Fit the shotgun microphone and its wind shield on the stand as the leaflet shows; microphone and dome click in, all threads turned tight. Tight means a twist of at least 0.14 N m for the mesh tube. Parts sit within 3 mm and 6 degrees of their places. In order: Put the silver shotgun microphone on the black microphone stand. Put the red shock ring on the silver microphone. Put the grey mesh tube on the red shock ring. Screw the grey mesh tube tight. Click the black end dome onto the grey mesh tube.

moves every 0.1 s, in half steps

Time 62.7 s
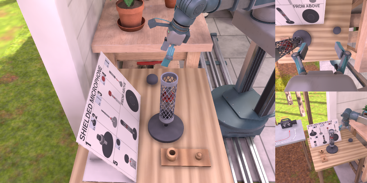C546 R521635425468594507505495600083e559587437

R498610577504522530500
R497612574504520530500
R498612572504520530500
R499612571502520529500
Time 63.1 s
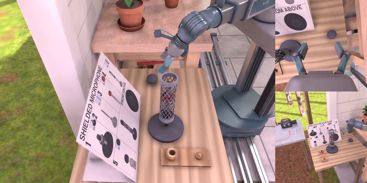C546 R521657440451586515520495598082e567607447

R499610571502522529503
R499610571502520529500
R501604567503520527504
R502584554502516522500
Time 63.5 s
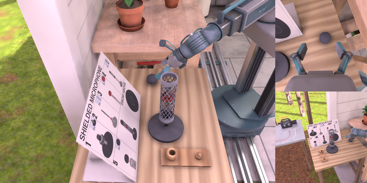C546 R520677453439576522533499594087e574628454

R502560538501512514500
R500532521
R500514509501502503500
hold
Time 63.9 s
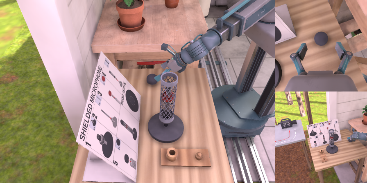C546 R520682456436573525536500593087e576636457

hold
hold
R488512505500500500496
R476526509500500500491
R462544515
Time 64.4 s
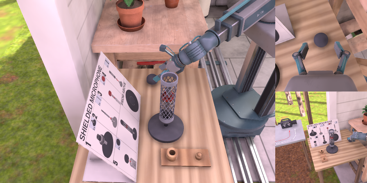C546 R519684457436573525537500593080e575638458

R456552516500500500494
R458550517
R464540514
R479524509
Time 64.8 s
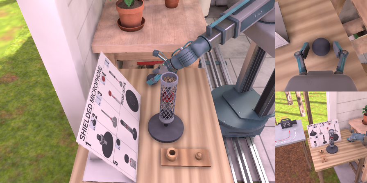C546 R511693460436573525537500593074e568645459

hold
R497502501
R500500500500500500460
R500500500500500500460
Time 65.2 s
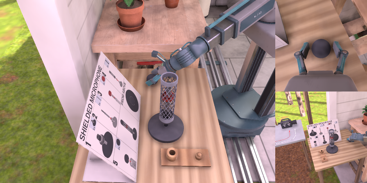C546 R510694461436573525537500593072e566646460

R500500500500500500460
R500500500500500500460
R500500500500500500460
R500500500500500500490
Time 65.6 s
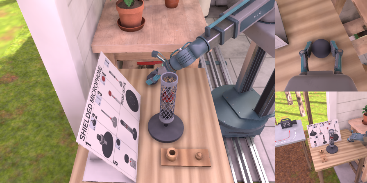C546 R510694461436573525536500593056e566646460

R500500500500500500490
R500500500500500500490
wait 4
R500484500
R499466497
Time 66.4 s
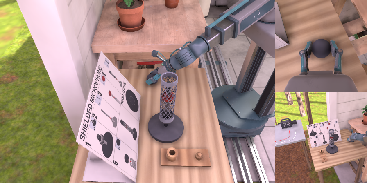C546 R510693461436573525536500593056e566646460

R501434489500496500500
R503408479500492500500
R506392462502484501500
R507390447502476501500
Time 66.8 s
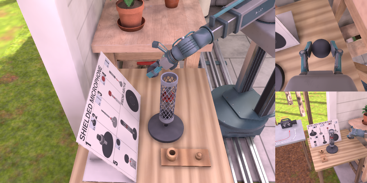C546 R511677456435573521531500595056e568634458

R508392438500472500500
R509394432500470500500
R509394432500468500500
R510394430499468502500
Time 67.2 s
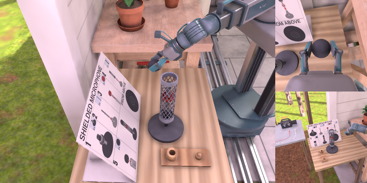C546 R513658444432573509513499599056e571618454

R510394430499468502500
R510394430500468500500
R508396429500468500500
R510396425500468500500
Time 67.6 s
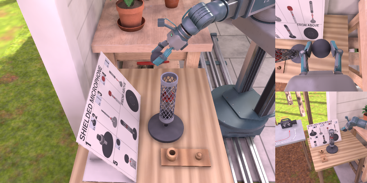C546 R515639432432573496493499600056e572602450

R510400421498468499500
R511404416498468499500
R513414408500466500500
R515424400500466500500
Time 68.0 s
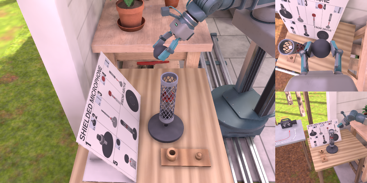C546 R517622416435574482473499596056e572588444

R516442392500466500500
R518464384498466499500
R517486381498468499500
R519504386498472499500
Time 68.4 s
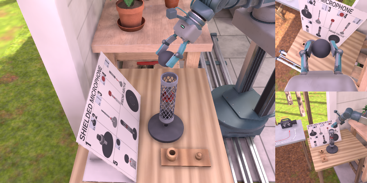C546 R520616396440574470455500589056e571581432

R511520419500480500500
R507530456
R503526486
R502514497498498499500
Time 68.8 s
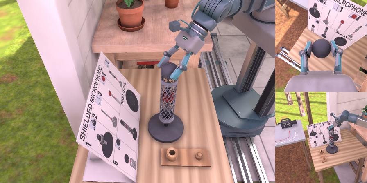C546 R521621388442574466449500586056e571584425

hold
hold
hold
R500508500499500502500
R500518500496500502500
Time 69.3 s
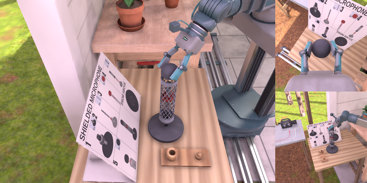C546 R521621388442574465448500586056e571585425

R500528500
R500532500
R500534500
R500530500
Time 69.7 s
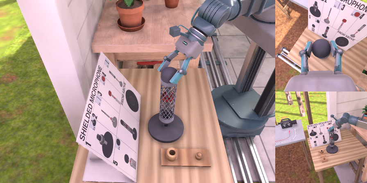C546 R522625388441572464448501586056e571589426

R500532500
hold
hold
R500520500
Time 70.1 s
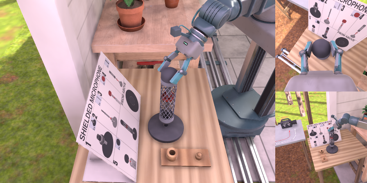C546 R522625388440571463448501586056e572590427

R500512500
R500502500
R500494500
R500492500
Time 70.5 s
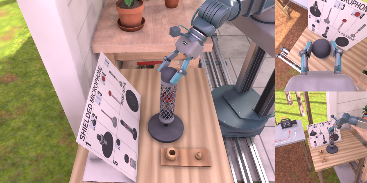C546 R522625388441572464448501586056e572589427

hold
hold
R500492500500500500528
hold
hold
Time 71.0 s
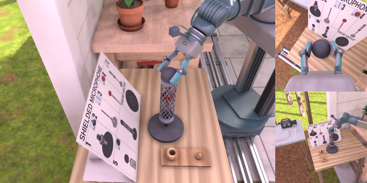C546 R521624388442573464448501586060e571588426

hold
hold
hold
R503500502
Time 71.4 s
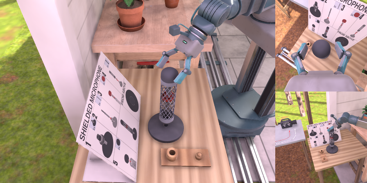C546 R521624388442573464448501586084e571588426

R510490506
R521476512500500500506
R539454524
R555434533500500500511
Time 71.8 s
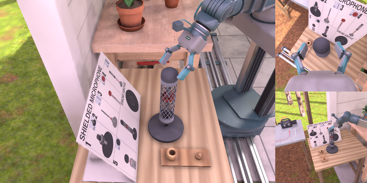C546 R525620390442573464448501586084e574585428

R565420539
R567418540500500500505
R553434532
R537454523
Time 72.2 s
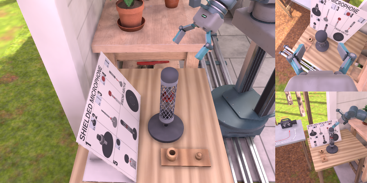C546 R536606397442573464448501586096e585574435

R519476511
hold
hold
hold
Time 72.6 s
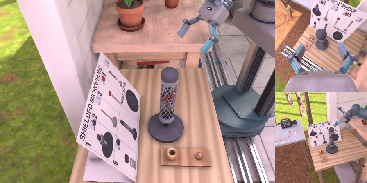C546 R538603398442573464448501586096e587571436

hold
hold
hold
hold
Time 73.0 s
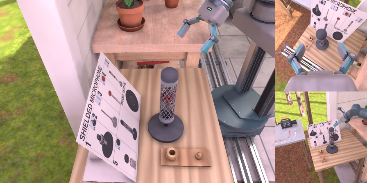C546 R538603398442573464448501586096e587571436

hold
hold
hold
hold
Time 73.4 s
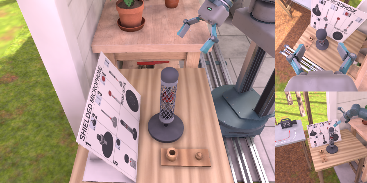C546 R538603398442573464448501586096e587571436

done
